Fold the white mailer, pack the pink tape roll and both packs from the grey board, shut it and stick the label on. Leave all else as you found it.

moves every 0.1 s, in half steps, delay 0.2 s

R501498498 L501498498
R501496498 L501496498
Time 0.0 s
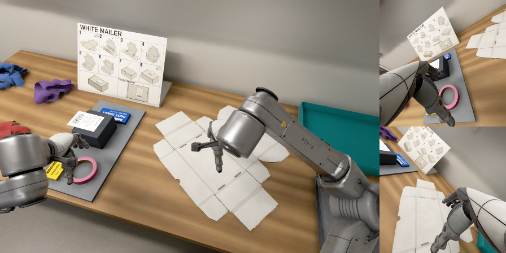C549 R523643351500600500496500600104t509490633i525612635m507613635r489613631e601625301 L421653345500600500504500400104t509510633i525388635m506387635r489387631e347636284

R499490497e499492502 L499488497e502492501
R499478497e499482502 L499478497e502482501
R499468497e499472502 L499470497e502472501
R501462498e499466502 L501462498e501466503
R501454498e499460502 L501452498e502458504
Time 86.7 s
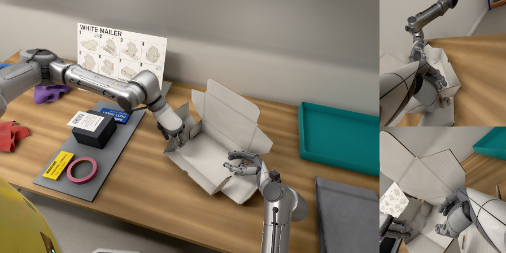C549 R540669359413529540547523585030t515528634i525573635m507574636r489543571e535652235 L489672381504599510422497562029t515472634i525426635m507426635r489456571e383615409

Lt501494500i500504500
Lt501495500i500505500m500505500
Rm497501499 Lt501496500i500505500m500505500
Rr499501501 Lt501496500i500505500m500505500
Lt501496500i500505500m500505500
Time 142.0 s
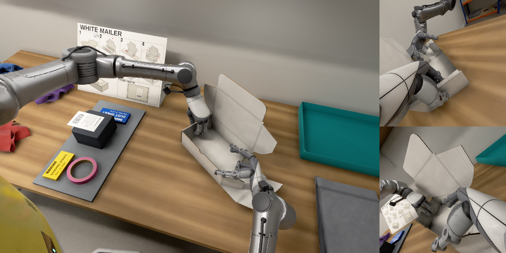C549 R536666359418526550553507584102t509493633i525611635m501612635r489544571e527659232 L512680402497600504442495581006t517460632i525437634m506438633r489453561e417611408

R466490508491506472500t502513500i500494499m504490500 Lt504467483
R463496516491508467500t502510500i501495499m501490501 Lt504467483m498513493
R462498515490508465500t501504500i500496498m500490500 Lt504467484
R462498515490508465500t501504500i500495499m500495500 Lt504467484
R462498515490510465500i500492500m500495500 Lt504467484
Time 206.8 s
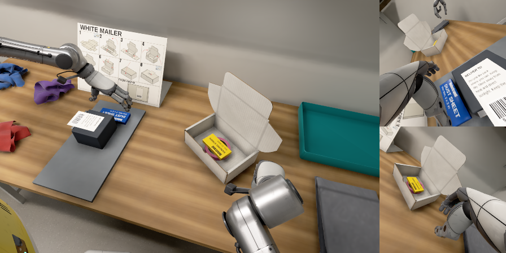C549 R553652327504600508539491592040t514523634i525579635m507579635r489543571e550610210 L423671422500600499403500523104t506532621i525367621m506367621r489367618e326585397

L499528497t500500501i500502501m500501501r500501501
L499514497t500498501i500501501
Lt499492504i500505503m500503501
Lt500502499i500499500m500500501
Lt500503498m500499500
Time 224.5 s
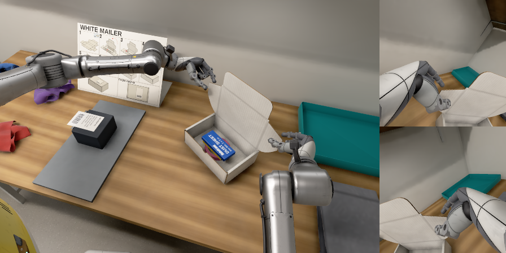C549 R573641363462553576590501544020t514525635i516576636m507547580r489543571e539637231 L524641427564553445436499424021t514476634i516423635m507453580r489457571e389616407

Re501498507 L499498495
hold
R500498500t501506500i500496500 Lt501496500i500502500
Rt501507500i500495500 Lt501495500i500504500
R498498499t501507500i500495500 Lt501495500
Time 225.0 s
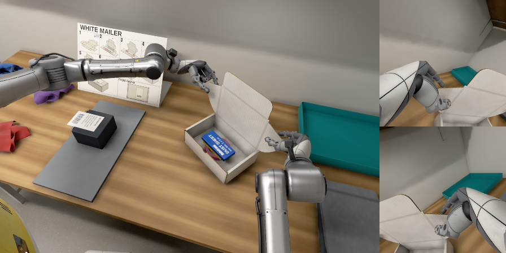C549 R572642364463553576590501544020t514525635i516576636m507547580r489543571e538638233 L525643425565553445436499423021t514475634i516423635m507453580r489457571e391618406

Rt501505500i500494500 Lt501496500i500504500
Rt501505500i500495500 Lt501496500i500504500
Rt501505500i500494500 Li500504500
Rt501505500i501494500 Lt501497500i500504500
Rt501505500i501494500 Lt500497500i500504500
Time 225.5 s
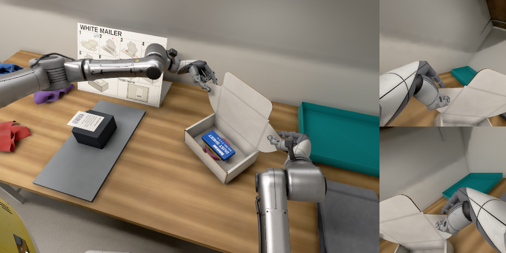C549 R572642364463553576590501544006t516535635i517567636m507547580r489543571e538638234 L525643425565553445436499423010t516468634i516429635m507453580r489457571e391618406

Rt501505500i501494500 Lt500497500i500504500
Rt501505500i501494500 Lt500496500i500504500
Rt501505500i501494500 Lt501496500i501504500
Rt501508497i501491497 Lt501496500i501504500
Rt502522490i504477489m500500497r500500497 Lt501496500i501504500
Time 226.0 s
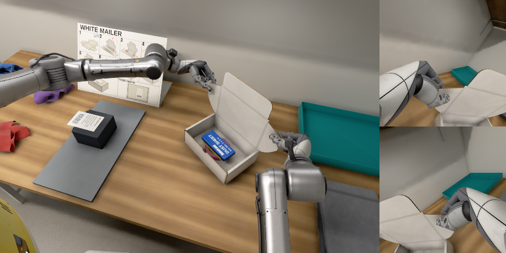C549 R572642364463553576590501544000t517542635i518560636m507547580r489543571e538638234 L525643425565553445436499423003t516463634i517435635m507453580r489457571e391618406

Rt505536480i507466479 Li500504500
Rt506540477i508465477m500500496r500500497 Lt501497500i500504500
Rt505539478i508464477m500500497r500500497 Lt500497500i500505500
Rt505538479i508463477m500500497r500500497 Lt501496500i500501500
Rt505537479m500500497r500500497 Lt500494498i501508497r500500499
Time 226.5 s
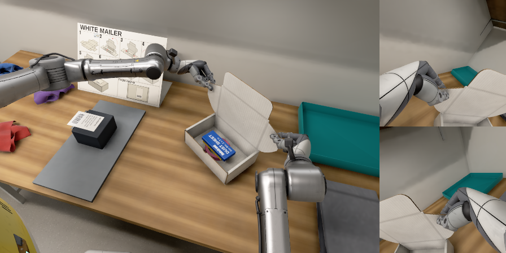C549 R572642365463553576590501544000t518545634i518557635m507547576r489544568e538638234 L525643425565553445436499423000t517458634i517441636m507453580r489457571e391618406

Rt505538479m500500497r500501497 Lt502479491i504523489m500500497r500500497
Rt505538479m500500497r500501497 Lt504467482i507535480
R495498497500506500500t505538479m500500497r500501497 L496498495500496500500t505463479i508536477m500500496r500500497
R490498494500514500500t505538479m500500497r500501498 L492498491500488500500t505464480i507537477m500500497r500500497
R484498491499518502500t505538479m500501497r500501498 L487498486499482502500t504465480m500500497r500500497
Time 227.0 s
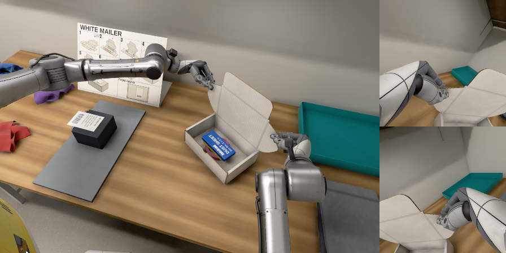C549 R572642364463553576590501543000t518545634i518557635m507547571r489545563e538638234 L525643425565553445436499423000t518455633i519443635m507453577r489457569e391618406

R482496492499518502500t505538479r500502499 L487496483499480502500t504465480m500500497r500500497
R481496494499520502500t505538479 L489496482499480502500t504465480m500500497r500499497
R481498496499520502500t505537479 L493498480500482500500t504465480m500500497r500499497
R480498498499520502500t505537480 L496498479500482500500t504465481m500500497r500499497
R479498500500518500500t505537480 L497498477497480501500t504466481m500500497r500499498
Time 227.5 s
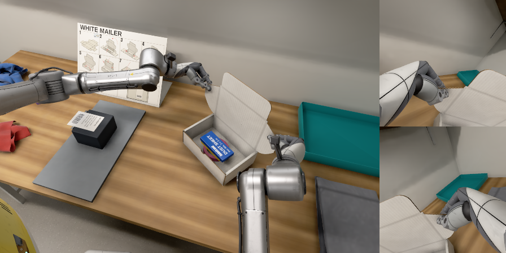C549 R569642363476554581596502527000t518545634i518557635m507548568r489547560e531646236 L523642423572554457450498413000t518455633i518443635m507453572r489456564e388628401

R476498502500518500500t505537480e474520525 L498498476498480499500t504466481m500499497
R474498506500518500500t504536480 L500498472500482500500t504466481r500498499
R472498509500518500500t504535480i508461476 L503498470500482500500t504466481m500499499e521532475
R471498511500518500500t504535480 L506498469500482500500t504466481
R473498510500518500500t504535480 L505500471500482500500t504466481
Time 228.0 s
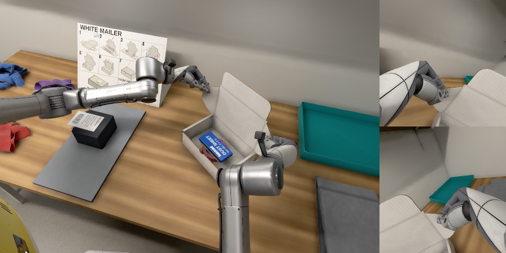C549 R566642362491555583600503509000t518546633i518558636m507548568r489547560e524653240 L521642419578555471467497406000t518455633i518443635m507452568r489454561e389639394

R475498511500518500500t504535481 L505500471501482498500t504465481
R475500511501520498500t504535481 L506498469501482498500t504465480
R474500513501518498500t504535481 L507498467501484498500t504464480
R471500518501520498500t503535481 L511500465501482498500t504464480
R466502524502522497500t504535481e465506549 L517502459501480498500t504465481
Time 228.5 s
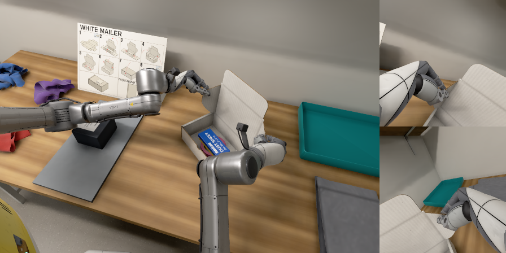C549 R561642363508555583599502490000t518546633i518558636m507548568r489547560e515658248 L521642415583555488487498401000t518456633i518442635m507452568r489453560e394648386

R462504522504518498500t504536480e468506537 L514504455502484497500t504465481
R460508514504506498500t504536480 L506510453503494495500t504465481
R457516503505498496500t505536480 L497516452503504495500t505465480
R454524497505494496500t505536480 L489524455501508494500t504465480
R454532492505494496500t504535480 L484530456501508494500t504466481e466524478
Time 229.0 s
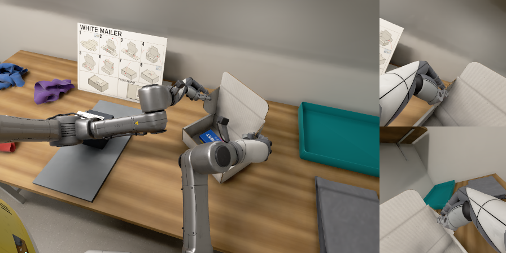C549 R555643364523553582596499473000t518547633i517562636m507548568r489547560e507661256 L521643408585553504504502400000t518454633i517438636m507452568r489453560e400655376

R459538488505494496500t504533481 L482536460501508494500t504468482e461524480
R462546485505494499500t504532481 L480542463501508494500t504469482i510546475e458524476
R467552486504494500500t504532481 L479548468503508495500t504469482
R473556487503492499500t504532481 L482552471502508497500t504469482
R477568484501494498500t504530482e480518454 L482564476499508497500t504470482
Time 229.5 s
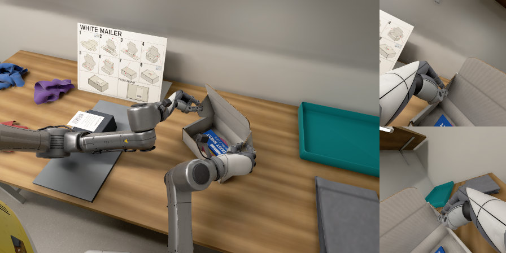C549 R546649359527547584596494473000t519550632i517567637m507548568r489547560e499668248 L513650401588547507504506400000t518451632i516434637m507452568r489453560e391662368

R481574485503496499500t503528483i510448473e482516455 L485576482499508497500t503473484
R485572487502494501500t503527483 L487574486499506497500t503474485
R487566490502494501500t503527483i510448473 L492558491500504496500t502478487i509541477
R492548493504496498500t502523485i509456475 L491538495502502497500t502479487e482508483
R495530493504498498500t502523485 L491528495502502497500t502478486i509542476
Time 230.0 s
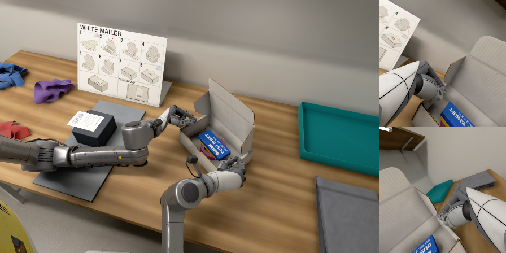C549 R541664355527544586596491474000t520557629i517563637m507548568r489547560e493672238 L509665397590543505502509400000t520444629i517438636m507452568r489453560e381669359

R497522494t502524485 L493524496t502477486
R499506497t502524485 L498506499t502477486
R501488498499500502500t502522487i509457477 L502484501t502477486i509542476
R502470501498500503500t502522487e515494511 L502468504498500503500t504481488i508539479m500499498r500499499
R503458502497500505500t502520488i509459478 L502458504497500505500t502489493i506532486m500499497r500499498
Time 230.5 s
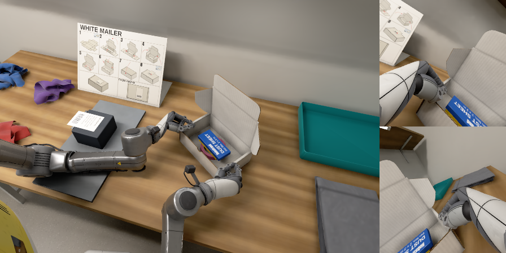C549 R540669354527541587596490475000t520557629i517563637m507548568r489547560e490673234 L507670396591541505501510401000t520444629i517438636m507452568r489453560e378670355

R507454504495500504500t502522487i509458477 L505456503497500505500t501497497i504523491r500499498e518484533
R508456507495500504500t502523486i509457476 L509454505497500505500t499503500i502513496m500499497r500499498e521482535
R508466507t501519489i508461480m500500501r500499501 L509466505t499504500i501510497m500500499r500500499e519484527
R503484502499500502500t499504497i504477490m500499505r500498504 L506484501t498510501i500501499m500501502r500502504e511492513
Rt497485503i501496497m500499510r500499506 Lt497516502i499492501m499501510r500503510e505498503
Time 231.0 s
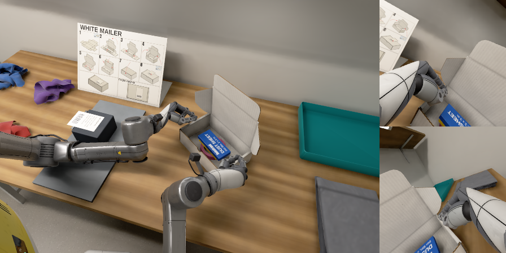C549 R542659356525545586597493476000t520556630i517563637m507548568r489547560e494671238 L509659398589545504501507400000t519450630i518440636m507450564r489452558e381667362

Rt496479504i499505499m500500507r500497508 Lt497516503i499488502m499502515r500502508
Ri499506500m500500503r500498507 Lr500501506
Rm499500502 Lt499503501r500501505
Rm499500502 Lt500500501m500500502
Rm500500502 Lt500499501
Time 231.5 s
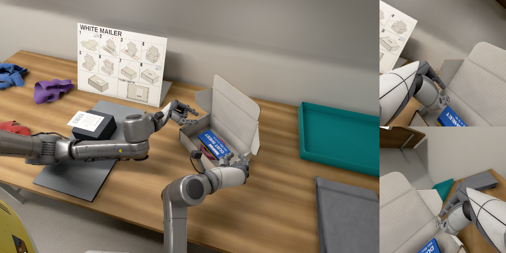C549 R543658356525546586597493476005t516536634i517566635m507547577r489543570e495671239 L510659398589545504501507400010t516468633i517430638m507453579r489456568e382666364

R493496492t500497500i500504500m500500502 L491496492t499502501i499497500
R482494478t499494500i500507500 L474494485t499505500i499494499
R481494464t499491500i500510500 L460494489t499508500i500491500
R494496450t499491500i500509500e499504458 L450494506t499508500i500490500
R516498444e510498450 L452496528
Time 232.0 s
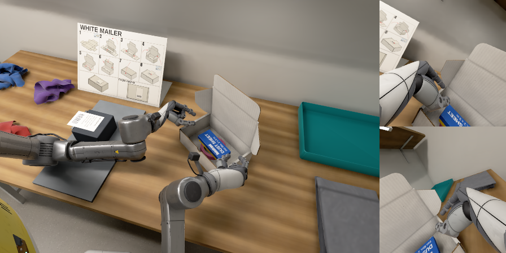C549 R540657353524545586597494476014t515530634i517572636m507547580r489543571e494672238 L506658397589545504501507400015t515471634i516426637m507453580r489456571e380667363

R535500446i499503500e517494450 L460500546
R537500459e520492461 L470500545
R524498474 L481498529
R510498487 L490496510
L495498501500500500500
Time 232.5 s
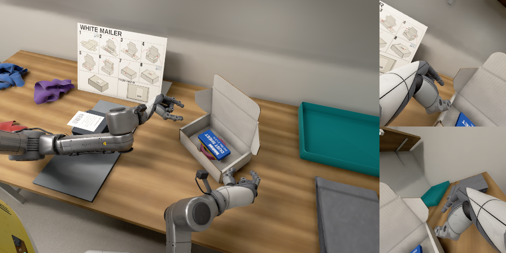C549 R546657341524546586597493476025t514523634i516580636m507547580r489543571e496671225 L496658406589545504501507400026t514478634i516417637m507453580r489456571e369664366

R499498497
hold
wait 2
Rt499497501i501505501m500500504r500500501
Rt498487502i501516502m499502521r500498514
Rt496476501i504522501m498524544r499511542
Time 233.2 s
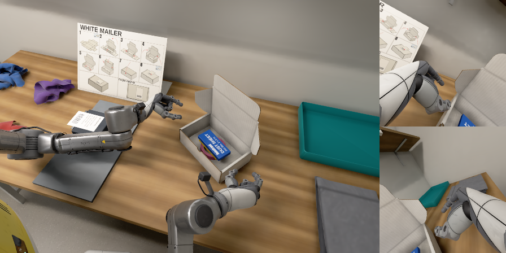C549 R547657340525546586597493476025t514522634i516580636m507547580r489543571e496671224 L495658406589545504500507400026t514478634i516417637m507453580r489456571e367663367

Rt496473498i506524498m499557547r498542556
Rt497481497i505516497m499554529r499569540
Ri505509498m502538508r501549517
Ri503502499m502516500r501523500
Rr501511498
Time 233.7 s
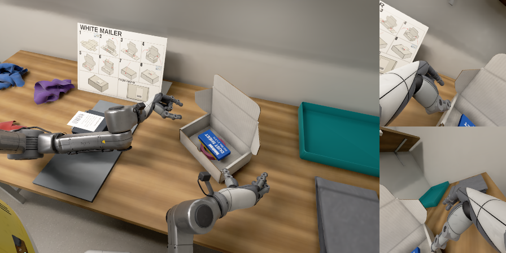C549 R547657340525546586597493476098t509491633i523610635m505601635r488596633e496671224 L495658406589545504500507400026t514478634i516417637m507453580r489456571e367663367

Rm500503500
Ri500501500
Rr500501500
hold
hold
